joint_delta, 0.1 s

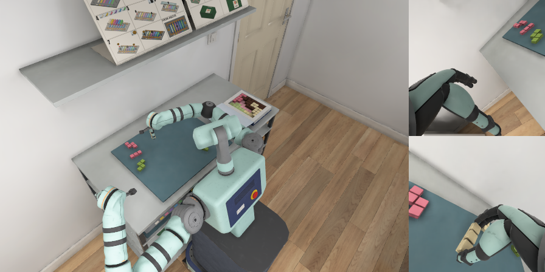R joints 109 31 -69 81 100 -124 137, 620 -3 78, 0 1 -100, 91 -41 0, 62, tips 13 1 104, 18 75 105, 3 75 105. L joints -28 84 90 128 138 -118 74, 338 421 196, 0 0 -100, -100 -10 0, 81, tips 13 10 103, 18 -89 104, 3 -90 105. Torso joints 134. Base. Camera -238 533 1134, 44 -51 -74, -73 -68 3

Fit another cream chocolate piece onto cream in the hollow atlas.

R491601513612547488498485t500504501i500498500m500498500 L500500500500500500500500 B500500500
